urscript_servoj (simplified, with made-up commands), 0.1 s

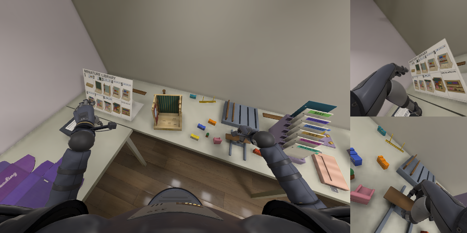R joints -11 39 -1 114 18 -65 33, 453 -373 45, 2 -1 -100, 97 -25 3, 20, tips 15 21 124, 15 69 125, 7 44 65, -10 40 58, -21 40 53. L joints -12 26 8 130 -16 -53 42, 499 397 216, 58 27 -76, -69 -32 -64, 96, tips 15 12 123, 21 -106 124, 4 -106 125, -13 -107 122, -28 -104 102. Torso joints 747. Base. Head 0 52. Camera 125 0 671, 62 0 -79, 0 -100 0
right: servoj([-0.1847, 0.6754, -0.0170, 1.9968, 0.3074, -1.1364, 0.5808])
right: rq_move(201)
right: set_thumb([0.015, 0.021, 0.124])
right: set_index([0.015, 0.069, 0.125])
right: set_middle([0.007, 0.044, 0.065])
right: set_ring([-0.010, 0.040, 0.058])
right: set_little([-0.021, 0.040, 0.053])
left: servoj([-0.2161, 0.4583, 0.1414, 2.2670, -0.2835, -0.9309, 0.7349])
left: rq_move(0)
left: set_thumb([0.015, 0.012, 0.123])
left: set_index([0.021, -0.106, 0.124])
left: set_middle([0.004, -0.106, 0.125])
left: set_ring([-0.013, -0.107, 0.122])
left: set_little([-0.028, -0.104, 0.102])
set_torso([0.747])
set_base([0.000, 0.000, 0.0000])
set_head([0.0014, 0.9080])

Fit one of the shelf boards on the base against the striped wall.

right: servoj([-0.0742, 0.6494, -0.0827, 2.0712, 0.2851, -1.2893, 0.6025])
right: rq_move(240)
right: set_thumb([0.016, 0.034, 0.122])
right: set_index([0.017, 0.057, 0.123])
right: set_middle([0.007, 0.045, 0.063])
right: set_ring([-0.010, 0.041, 0.056])
right: set_little([-0.021, 0.041, 0.052])
left: servoj([-0.2159, 0.4589, 0.1419, 2.2657, -0.2824, -0.9302, 0.7351])
set_base([0.000, 0.000, 0.0002])
